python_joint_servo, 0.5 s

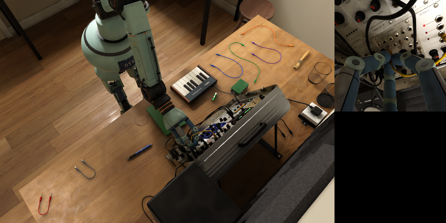R joints 15 39 111 -14 -47 -24, 663 -134 224, 94 -6 -34, 33 50 80, 1, tips 0 -8 146, 5 7 145, -9 3 147. Torso joints 292. Base. Camera 891 -425 1099, -39 31 -87, 66 75 -3
arm.servo_j([0.255, 0.682, 1.941, -0.253, -0.828, -0.417])
arm.gripper.move(0.001)
arm.move_thumb(0.000, -0.008, 0.146)
arm.move_index(0.005, 0.007, 0.145)
arm.move_middle(-0.009, 0.003, 0.147)
torso.move(0.292)
base.move(0.000, 0.000, 0.000)

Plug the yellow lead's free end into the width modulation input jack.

arm.servo_j([0.255, 0.685, 1.934, -0.254, -0.823, -0.414])
arm.gripper.move(0.008)
arm.move_thumb(0.000, 0.008, 0.138)
arm.move_index(-0.012, -0.007, 0.132)
arm.move_middle(0.012, -0.007, 0.133)
